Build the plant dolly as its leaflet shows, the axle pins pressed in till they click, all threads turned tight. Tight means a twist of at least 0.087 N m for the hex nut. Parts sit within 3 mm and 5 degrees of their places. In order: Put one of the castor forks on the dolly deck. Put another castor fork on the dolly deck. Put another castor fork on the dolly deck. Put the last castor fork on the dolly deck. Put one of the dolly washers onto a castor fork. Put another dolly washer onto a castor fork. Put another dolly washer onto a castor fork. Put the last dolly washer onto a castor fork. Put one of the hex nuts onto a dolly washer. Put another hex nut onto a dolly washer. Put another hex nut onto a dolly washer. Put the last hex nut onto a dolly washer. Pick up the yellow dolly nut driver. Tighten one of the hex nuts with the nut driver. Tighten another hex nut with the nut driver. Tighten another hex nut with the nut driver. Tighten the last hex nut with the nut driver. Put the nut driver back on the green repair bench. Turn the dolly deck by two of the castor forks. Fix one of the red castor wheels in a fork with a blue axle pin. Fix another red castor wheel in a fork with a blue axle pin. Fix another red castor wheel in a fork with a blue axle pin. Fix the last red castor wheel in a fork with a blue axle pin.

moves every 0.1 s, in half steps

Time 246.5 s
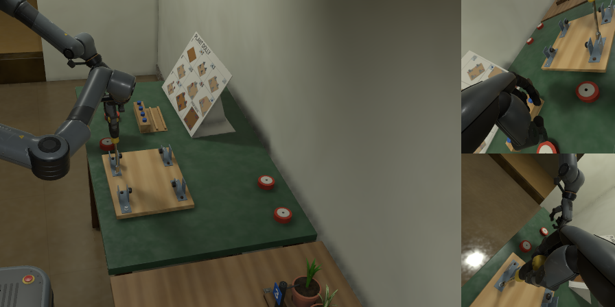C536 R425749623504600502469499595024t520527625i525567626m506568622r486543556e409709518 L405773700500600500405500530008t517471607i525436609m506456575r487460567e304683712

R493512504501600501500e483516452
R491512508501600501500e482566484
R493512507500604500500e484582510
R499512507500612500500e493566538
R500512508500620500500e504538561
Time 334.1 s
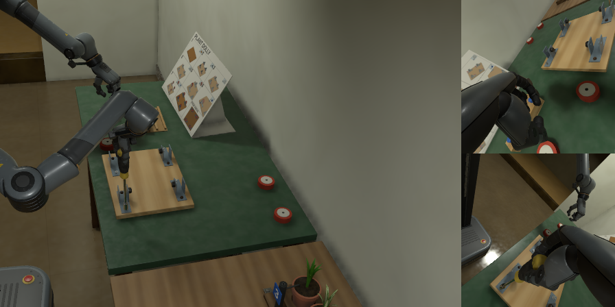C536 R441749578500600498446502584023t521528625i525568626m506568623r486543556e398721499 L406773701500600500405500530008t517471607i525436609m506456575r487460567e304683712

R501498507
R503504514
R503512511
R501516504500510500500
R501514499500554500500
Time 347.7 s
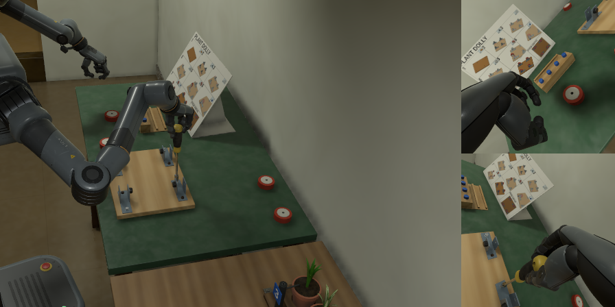C536 R478749618501600501556499583024t519527626i525566626m506568622r486543556e432728518 L387773738500600500400500497008t517471607i525436609m506456575r487460567e288683715

R500510508500620500500e526526561
R501506507500620500500e538520587
R503502506499610499500
R501496504499566499500
R499490501499524499500
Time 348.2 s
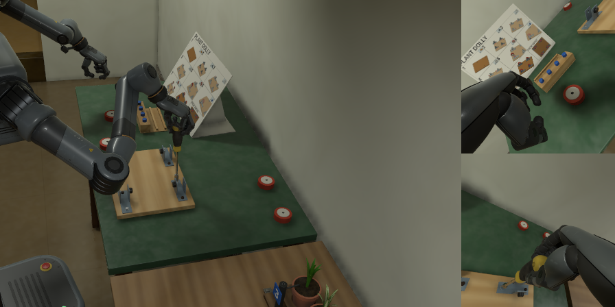C536 R478749620501600500600499493024t519527626i525567626m506568622r486543556e440734537 L387773739500600500400500497008t517471607i525436609m506456575r487460567e288683715

R500490497
hold
R499498499
hold
R499498501499488501500
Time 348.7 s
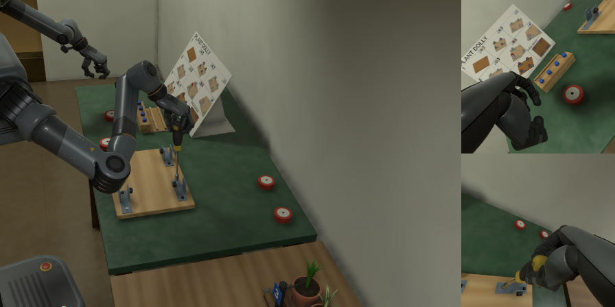C536 R478748619502600500600498491024t519527626i525567626m506568622r486543556e440733538 L387773738500600500400500497008t517471607i525436609m506456575r487460567e288683715

R494500503499446501500
R490500501500404500500
R490498493501384501500t507542482i498477492e465466399
R494498489501380501500
R500498489503382500500
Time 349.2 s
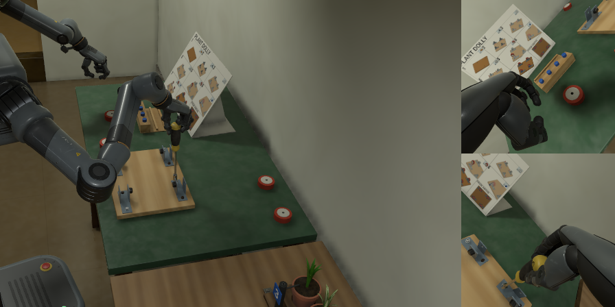C536 R476748619500600499581500558024t520527626i525567626m506568622r486543556e434727519 L387773738500600500400500497008t517471607i525436609m506456575r487460567e288683715

R503498492503384500500
R507496493503386500500
R510496493503386500500e528500540
R509498494501382501500e539510568
R507502496501384501500
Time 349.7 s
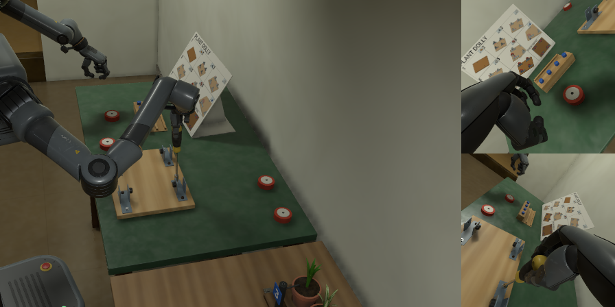C536 R478748616500600501477499597024t521527626i525567626m506567622r486543556e438724524 L387773738500600500400500497008t517471607i525436609m506456575r487460567e288683715

R506508500501424501500
R501514501500476500500
R494510500499540499500
R490510499499590501500
R490510501499610501500
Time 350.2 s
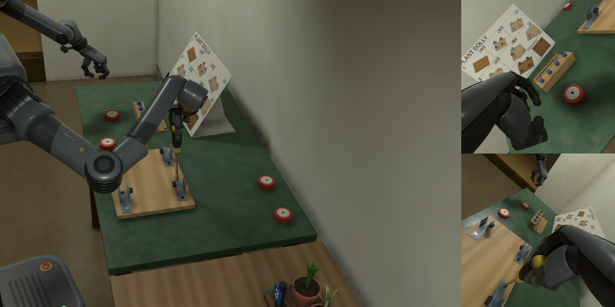C536 R478749617500600501466499594024t521527626i525567626m506567622r486543556e438725524 L387773738500600500400500497008t517471607i525436609m506456575r487460567e288683715

R493510504500612500500
R496510510500610500500
R496510513501610501500e489516494
R496510513501614501500t503542482m500482491
R500510511500618500500
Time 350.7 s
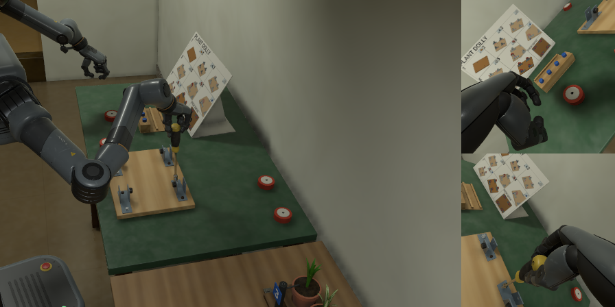C536 R476749618500600501563499578024t521527626i525567626m506567621r486543556e433726518 L387773738500600500400500497008t517471607i525436609m506456575r487460567e288683715

R504510510500620500500
R506506511500622500500
R504500510499596499500
R501494507499546499500
R499490499499486499500
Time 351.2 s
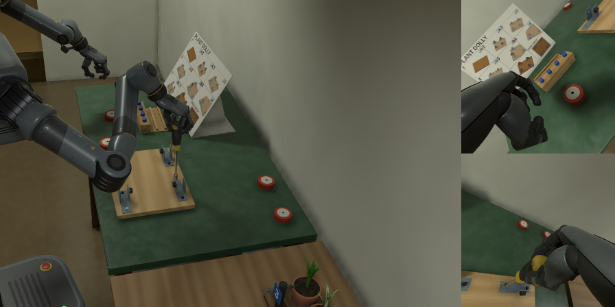C536 R477749621501600500600499492024t520527626i525567626m506567622r486543556e440733538 L387773739500600500400500497008t517471607i525436609m506456575r487460567e288683715

R496492490500428500500
R494496486500392500500
R494496486501382499500
R497498489503382500500
R501498493501386501500
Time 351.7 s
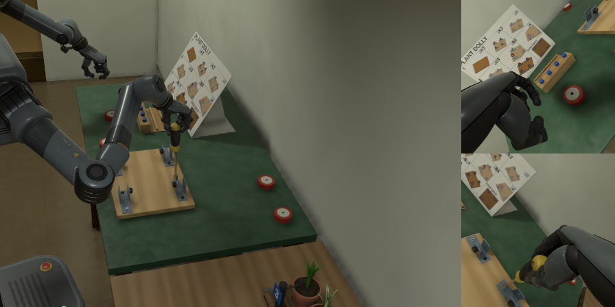C536 R476749618500600500568500573024t520527626i525567626m506567622r486543556e433726518 L387773738500600500400500497008t517471607i525436609m506456575r487460567e288683715

R504496493501390501500
R506496492503392500500
R509496492503390500500
R509498494501386501500
R507502499501392501500
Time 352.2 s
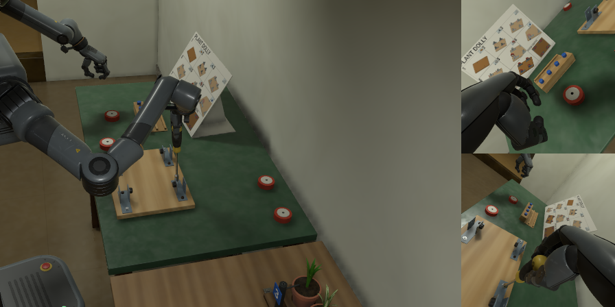C536 R478749616500600500473500596024t520527626i525567626m506567622r486543556e438723524 L387773738500600500400500497008t517471607i525436609m506456575r487460567e288683715

R504510501501432501500
R500514503500488500500
R493510499499552501500
R492512497499596501500e458508426
R493512501500612500500e454502425
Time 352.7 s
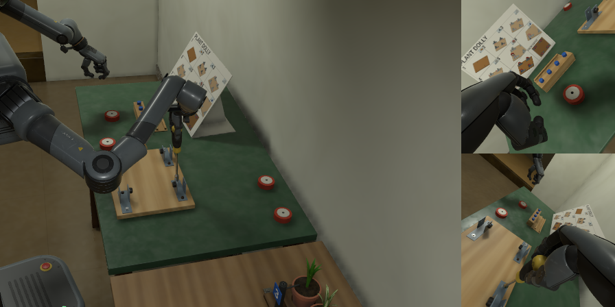C536 R478749617500600501480499598024t520527626i525567626m506567621r486543556e437724523 L387773738500600500400500497008t517471607i525436609m506456575r487460567e288683715

R493512507500612500500e462496442
R494512511500610500500e476502467
R494512511501610501500e490518496
R497512511501614501500e508530528
R501512510500618500500e524538561
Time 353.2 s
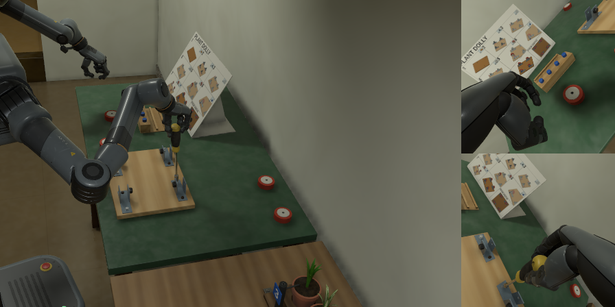C536 R476749619501600501574498568024t520527626i525567626m506568621r486543556e433726518 L387773738500600500400500497008t517471607i525436609m506456575r487460567e288683715

R504510510500622500500e535540589
R506506511501620501500
R504500510500586500500
R500492506
R497490497499474501500
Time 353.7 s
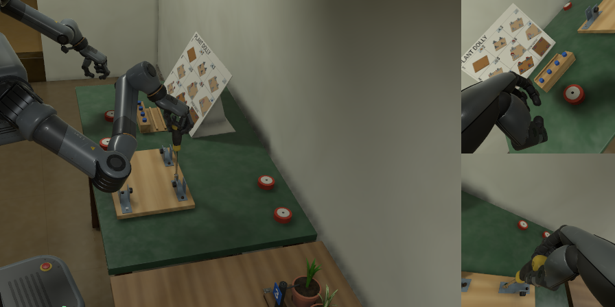C536 R477749621502600500600498492024t520527626i525567626m506568622r486543556e440733538 L387774739500600500400500497008t517471607i525436609m506456575r487460567e288683715

R496492490500418500500
R494498486500388500500
R494498486500380500500
R499496490501384501500
R501496493503388500500
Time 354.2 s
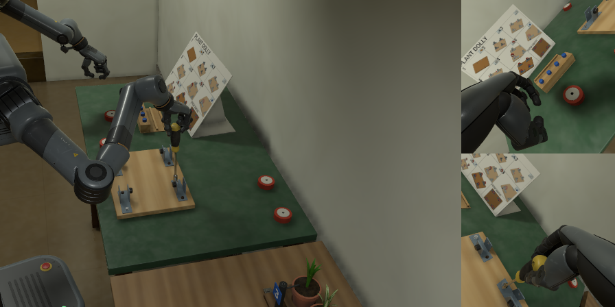C536 R476749618500600499565501576024t520527626i525567626m506568622r486543556e433726517 L387773738500600500400500497008t517471607i525436609m506456575r487460567e288683715

R504496493503390500500
R507498490503390500500
R509496492501388501500
R509498497501386501500
R507498501501400501500
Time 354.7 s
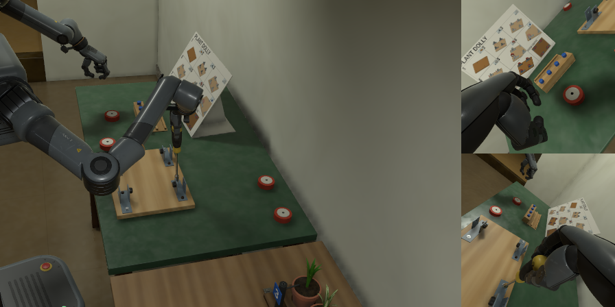C536 R478749616500600500469500595024t520527626i525567626m506568622r486543556e439723525 L387773738500600500400500497008t517471607i525436609m506456575r487460567e288683715

R503498503501442501500
hold
R497498497
hold
hold
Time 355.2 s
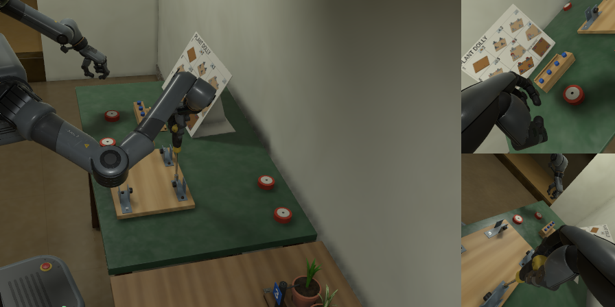C536 R478749616499600501446499584024t520527626i525567626m506568622r486543556e442723531 L387773738500600500400500497008t517471607i525436609m506456575r487460567e288683715

hold
R501500501
hold
hold
R500498500
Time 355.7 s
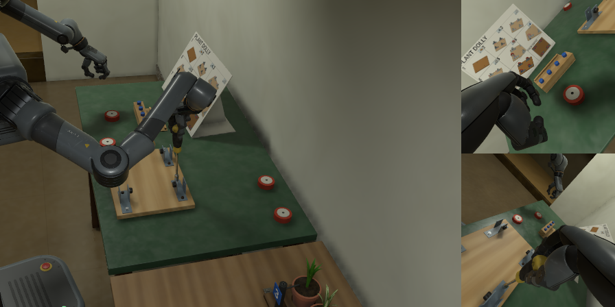C536 R479749616499600501446499584024t520527626i525567626m506568622r486543556e442723531 L387773738500600500400500497008t517471607i525436609m506456575r487460567e288683715

hold
hold
R499500501
R499502501
R499508501
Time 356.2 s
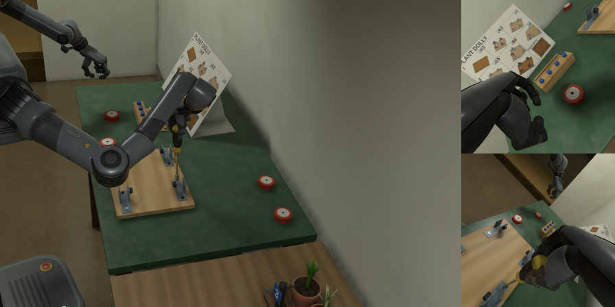C536 R479749616499600501446499584024t520527626i525567626m506568622r486543556e442723531 L387773738500600500400500497008t517471607i525436609m506456575r487460567e288683715

R499514501500502500500
R497512503500540500500
R494512503500588500500
R490512501500610500500
R490512504500612500500
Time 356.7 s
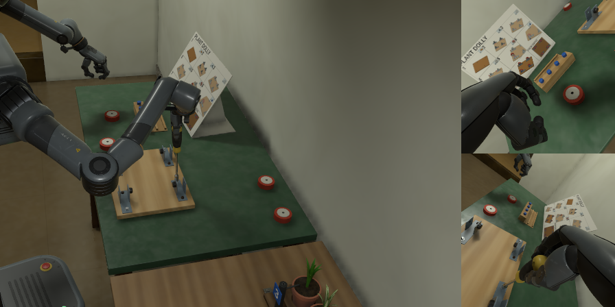C536 R477750617500600501495499600024t520527626i525567626m506568622r486543556e436723520 L387773738500600500400500497008t517471607i525436609m506456575r487460567e288683715

R494512508501610501500e472504463
R496512513501610501500e486520491
R496512513500612500500e503530520
R500512511500616500500
R503512511500620500500
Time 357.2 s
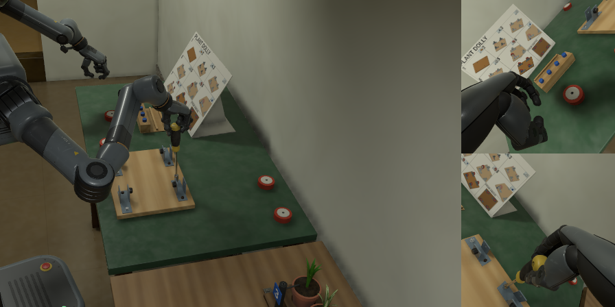C536 R476750620501600501583498555024t520527626i525567626m506568621r486543556e435727521 L387773738500600500400500497008t517471607i525436609m506456575r487460567e288683715

R506508511500622500500
R504502510500598500500
R503496506499550501500
R499492499499492501500
R494492491500434500500
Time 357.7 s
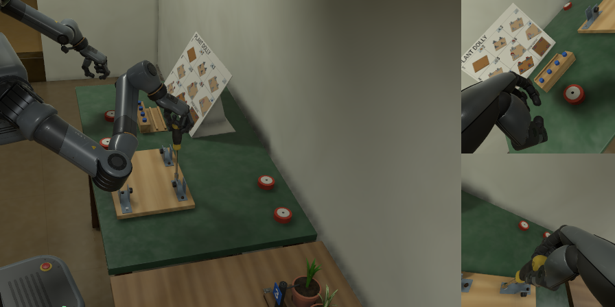C536 R477749622501600500600499498024t520527626i525567626m506568622r486543556e440733538 L387774739500600500400500497008t517471607i525436609m506456575r487460567e288683715

R494494486500396500500
R496496484500382500500
R499498487500380500500
R500498492500386500500
R503498492503390500500
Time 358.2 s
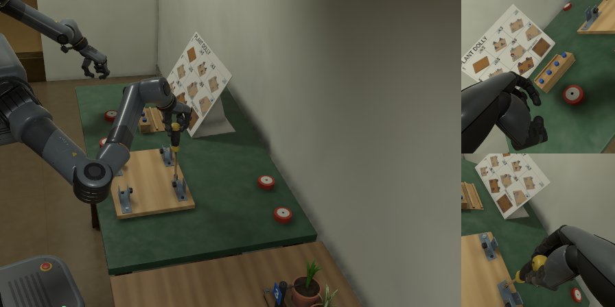C536 R476749619500600499554500584024t520527626i525567626m506568622r486543556e433725517 L387773738500600500400500497008t517471607i525436609m506456575r487460567e288683715

R507498490503390500500
R509496492501390501500
R509498494501386501500
R509502497501390501500
R506508500501430501500
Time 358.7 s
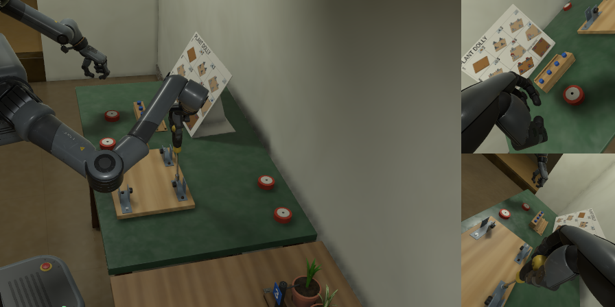C536 R478749617500600501456499590024t520527626i525567626m506568622r486543556e441723528 L387773738500600500400500497008t517471607i525436609m506456575r487460567e288683715

R501514501499482501500
R494512500499544501500
R490512499499594501500
R490512501499612501500
R491514506500612500500e459518450
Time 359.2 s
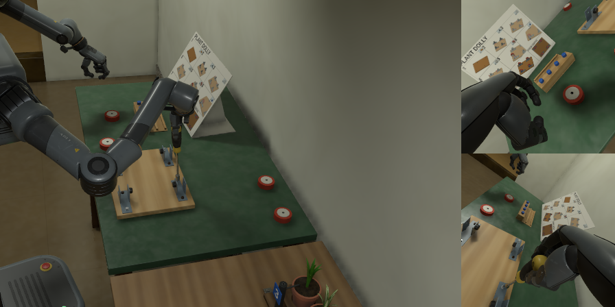C536 R477750617500600501499499600024t520527626i525567626m506568621r486543556e436722519 L387773738500600500400500497008t517471607i525436609m506456575r487460567e288683715

R493514510500612500500e470538481
R494512511500614503500e487538504
R498512513500616503500e507536533
R501512513500620500500
R504510513500622500500e536524585
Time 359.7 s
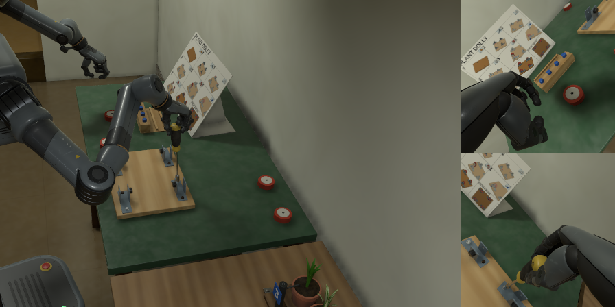C536 R476750620501600501581498559024t520527626i525567626m506568621r486543556e435731523 L387773738500600500400500497008t517471607i525436609m506456575r487460567e288683715

R506508511499620501500e539520605
R504500507499586501500e528514588
R500494506
R499492496500474500500
R494492489500420500500
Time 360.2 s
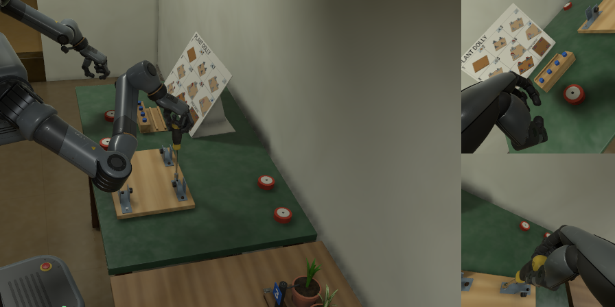C536 R477749622501600500600499501024t520527626i525567626m506568622r486543556e440733537 L387774739500600500400500497008t517471607i525436609m506456575r487460567e288683715

R493496484500388500500t506542482e463482402
R496496487500380500500e461480412
R500498489501382501500e471474433
R503498492501384501500e488474462
R506496492503384500500e504482493
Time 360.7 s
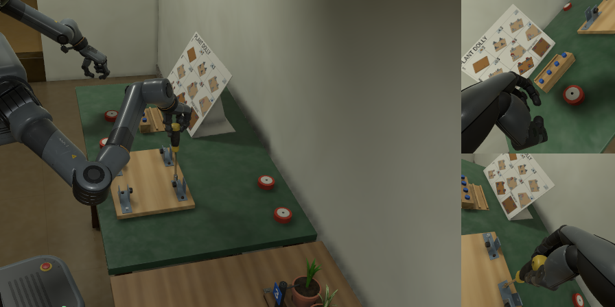C536 R476749619500600500557500582024t521527626i525567626m506567622r486543556e433727518 L387773738500600500400500497008t517471607i525436609m506456575r487460567e288683715

R507496490503386500500e521490524
R509496492503384500500
R510498496501382501500
R508498500501406501500e541484567
R503498503501452501500
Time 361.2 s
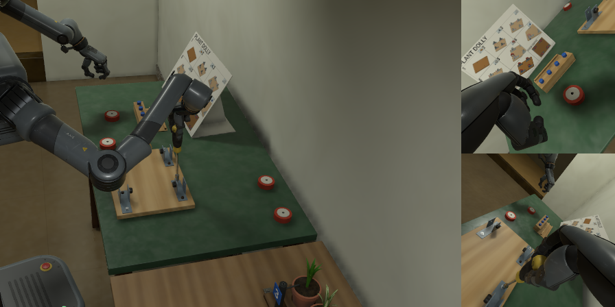C536 R479749617499600501451499587024t521527626i525567626m506567622r486543556e441724530 L387773738500600500400500497008t517471607i525436609m506456575r487460567e288683715

hold
hold
hold
hold
R501500499
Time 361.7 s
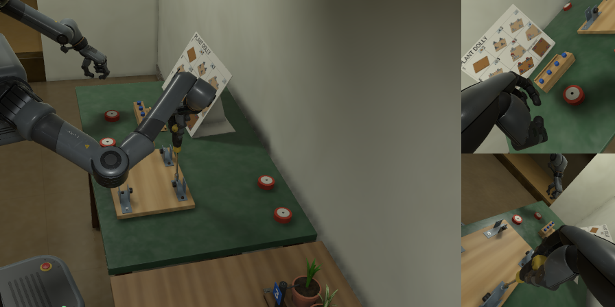C536 R478749617499600501446498584024t521527626i525567626m506567622r486543556e442724532 L387773738500600500400500497008t517471607i525436609m506456575r487460567e288683715

R500502497
R499508496
R499514499500508500500
R496512501500550500500
R491512503497594500500
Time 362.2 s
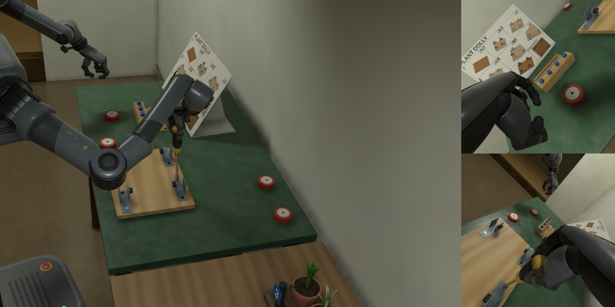C536 R479750617499600502452498588024t521527626i525567626m506567621r486543556e440724528 L387773738500600500400500497008t517471607i525436609m506456575r487460567e288683715

R491512503499612501500
R491512506500612500500t504542482
R494512508500610500500
R496512513500610500500
R498512513500612500500e507534530
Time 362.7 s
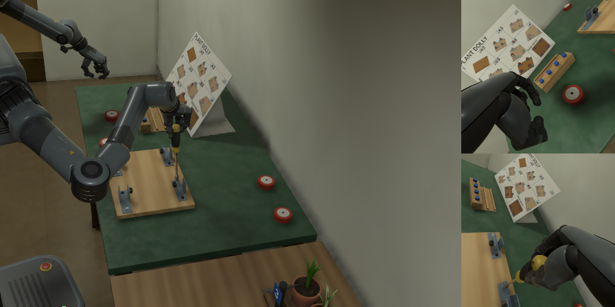C536 R476750619501600501557499582024t520527626i525567626m506567621r486543556e433723516 L387773738500600500400500497008t517471607i525436609m506456575r487460567e288683715

R501512513500616500500
R506510511501620501500
R507508510500622500500
R506500509499590499500
R500494506497542500500
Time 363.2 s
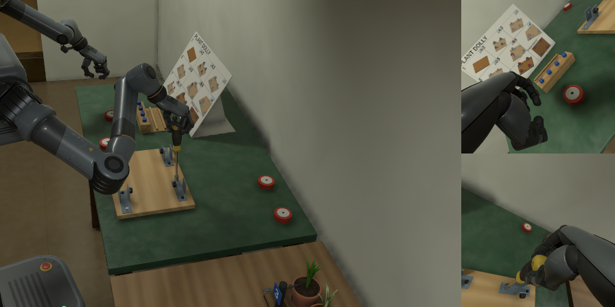C536 R477750622502600500600498496024t520527626i525567626m506567621r486543556e440733537 L387773738500600500400500497008t517471607i525436609m506456575r487460567e288683715

R497490497499480501500
R496492490500422500500
R493496484500390500500
R494498486500380500500e464460401
R497498489500382500500
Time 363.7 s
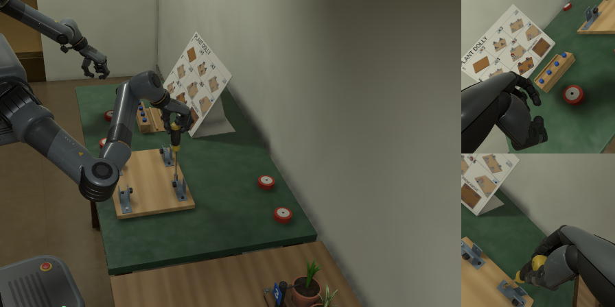C536 R476749619501600500582500558024t520527626i525567626m506567622r486543556e435728521 L387773738500600500400500497008t517471607i525436609m506456575r487460567e288683715

R501496490503386500500
R506496492503388500500
R506496492503390500500
R509496492501390501500e529506547
R510498493501386501500
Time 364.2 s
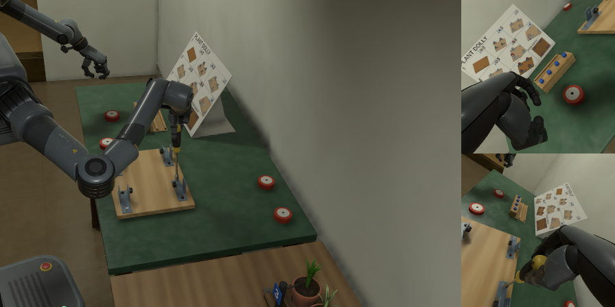C536 R478749616500600500492500600024t520527626i525567626m506567622r486543556e436723520 L387773738500600500400500497008t517471607i525436609m506456575r487460567e288683715

R507502499501396501500
R504510501501438501500
R499514501500494500500
R493512499499556499500
R492512497499600501500
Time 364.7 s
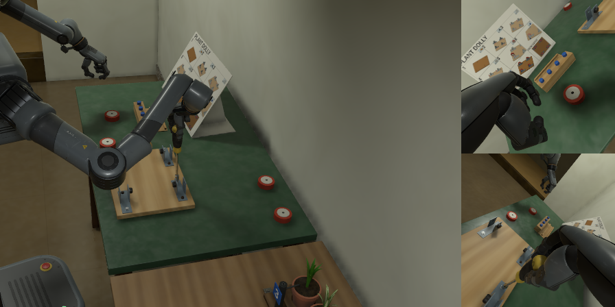C536 R478750617500600501462499593024t520527626i525567626m506568621r486543556e440724527 L387773739500600500400500497008t517471607i525436609m506456575r487460567e288683715

R493512501501614501500
R494512508500612500500e462520456
R493512513499612501500e475538486
R496512513500614500500e491538511
R498512513500618500500
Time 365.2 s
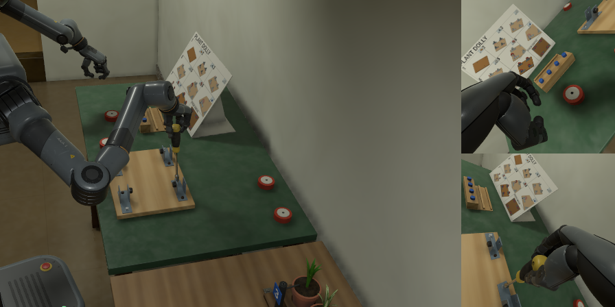C536 R476750619501600501561499579024t520527626i525567626m506567621r486543556e432728518 L387773738500600500400500497008t517471607i525436609m506456575r487460567e288683715

R501512513501620501500
R506510511501622501500e538522589
R507506510500616500500e537516604
R504498507499576499500
R500492503497524500500
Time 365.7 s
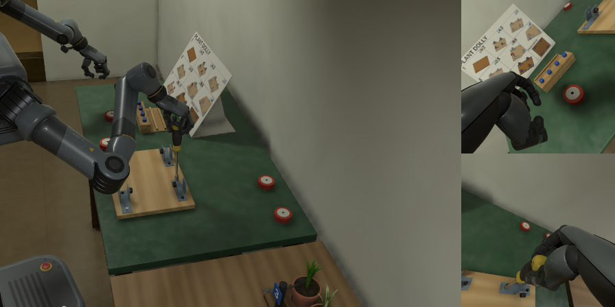C536 R478750622502600500600498494024t520527626i525567626m506567621r486543556e440734538 L387773739500600500400500497008t517471607i525436609m506456575r487460567e288683715

R497490494500462500500
R494492489501410501500
R492498486500386500500t503542482e463484402
R496498487500380500500e462480416
R500498489501382501500e474474439
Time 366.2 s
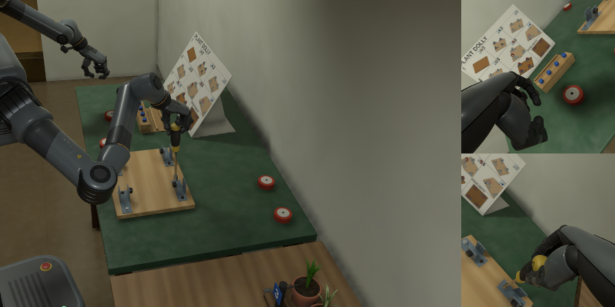C536 R476749619500600499577500563024t519527626i525567626m506568622r486543556e434730521 L387773738500600500400500497008t517471607i525436609m506456575r487460567e288683715

R503496492503384500500e490474467
R506496492503386500500e507482499
R507494490503386500500e524490530
R509496492501382501500e538496558
R510500496501382501500t506542482e548490577
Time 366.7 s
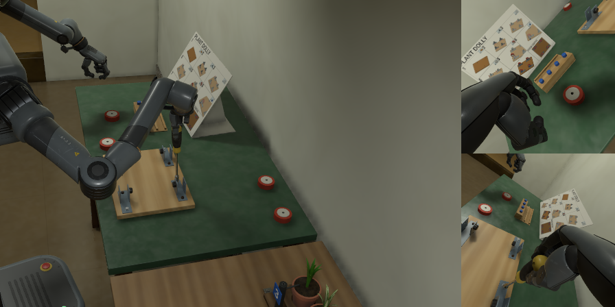C536 R477749616500600500493500600024t518527625i525567626m506568622r486543556e437726523 L387773738500600500400500497008t517471607i525436609m506456575r487460567e288683715

R507498501501414501500e536482560
R501496501501462501500
hold
hold
hold
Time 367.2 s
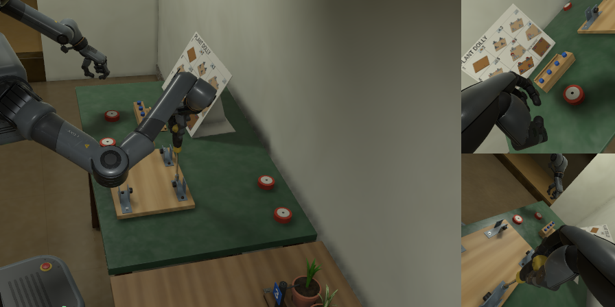C536 R478749616499600501446498584024t519527626i525567626m506568622r486543556e442724531 L387773738500600500400500497008t517471607i525436609m506456575r487460567e288683715

hold
R500510503
R497516503500508500500
R494512503500550500500
R491512503500594500500t507542482
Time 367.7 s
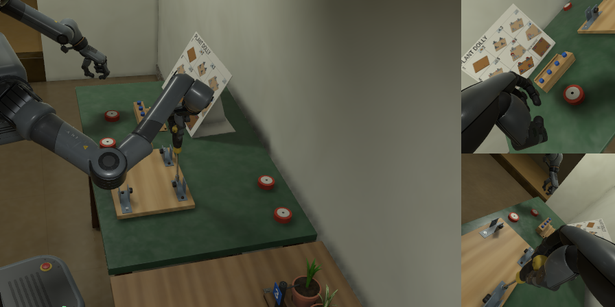C536 R478750617499600501459499591024t519527626i525567626m506568622r486543556e440724528 L387773738500600500400500497008t517471607i525436609m506456575r487460567e288683715

R490512504500612500500
R491512506500612500500
R494512511500610500500
R497512514501610501500e492520497
R498512513501612501500e507536530
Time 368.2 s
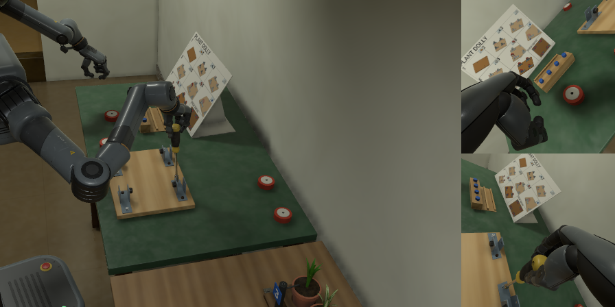C536 R476750619501600501557499582024t520527626i525567626m506567621r486543556e433724516 L387773738500600500400500497008t517471607i525436609m506456575r487460567e288683715

R503512511500616500500
R506510511500620500500
R508506511500622500500
R507500510500590500500
R503494506499542499500
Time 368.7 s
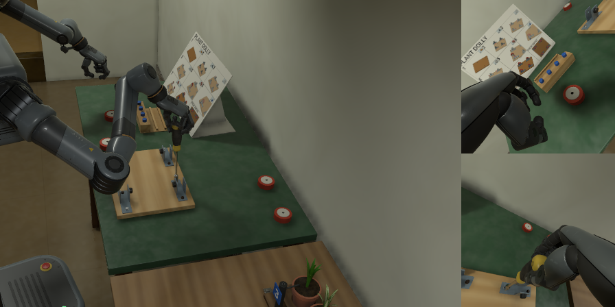C536 R478750622501600500600499496024t521527626i525567626m506567621r486543556e440733538 L387773738500600500400500497008t517471607i525436609m506456575r487460567e288683715

R497490497499480499500
R493492490500422500500
R492496486500390500500
R494498486500380500500
R497498489500382500500
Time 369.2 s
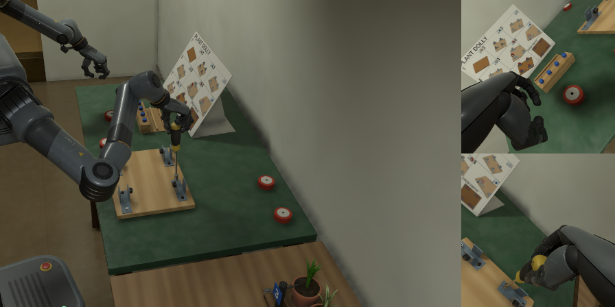C536 R476749620501600500582500558024t521527626i525567626m506567621r486543556e435728522 L387773738500600500400500497008t517471607i525436609m506456575r487460567e288683715

R501496490501386501500
R504496490501390501500
R506496489503390500500
R507496490503388500500
R509498494501384501500t504542482
